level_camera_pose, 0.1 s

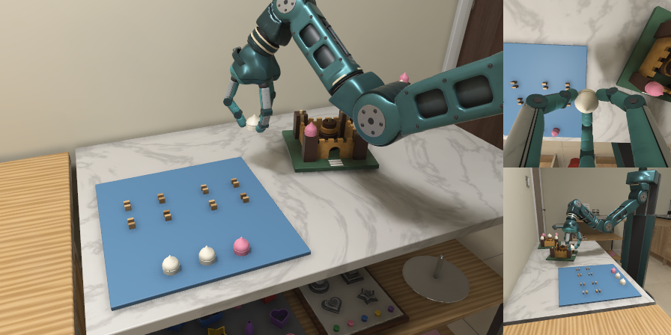R 7 375 806, 0 100 -1, 99 0 -12, 33, tips 0 -26 152, 21 12 152, -21 12 152. Base. Camera 514, 0 52 85, 100 0 0
R502594452500600499599500488033t500500500i500500500m500500500 B500500500

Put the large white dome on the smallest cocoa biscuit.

R514594462500600499597500477019t500506498i492495497m508495497
